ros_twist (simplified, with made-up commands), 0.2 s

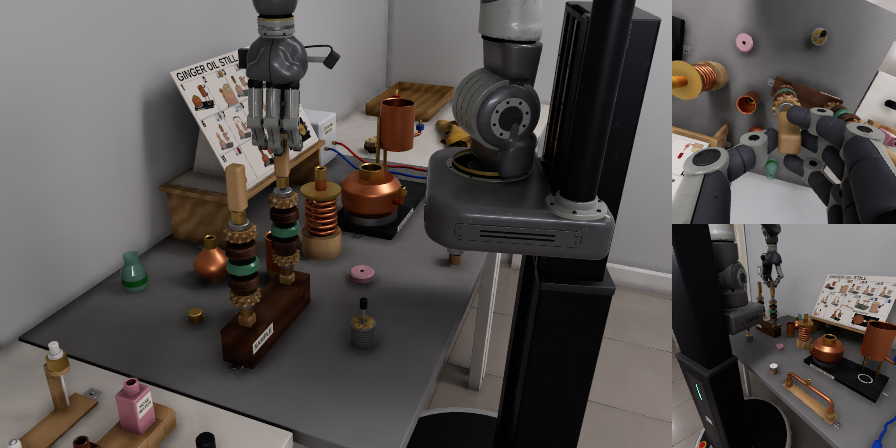R 422 55 1135, 0 0 -100, -2 100 0, 19, tips 0 -16 173, 30 11 174, 0 26 178, -30 11 174. Base. Camera 166 1052 1477, 14 -88 -44, -99 -16 0

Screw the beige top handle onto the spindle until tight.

twist: {linear: {x: -0.005, y: -0.004, z: 0.000}, angular: {x: -0.03, y: -0.01, z: -1.83}}
gripper: {position: 0.004}
thumb: {thumb_x: 0.000, thumb_y: 0.000, thumb_z: 0.000}
index: {index_x: 0.000, index_y: -0.011, index_z: -0.001}
middle: {middle_x: 0.000, middle_y: -0.008, middle_z: 0.001}
ring: {ring_x: 0.000, ring_y: -0.011, ring_z: -0.001}
cmd_vel: {linear: {x: 0.000, y: 0.000}, angular: {z: 0.00}}
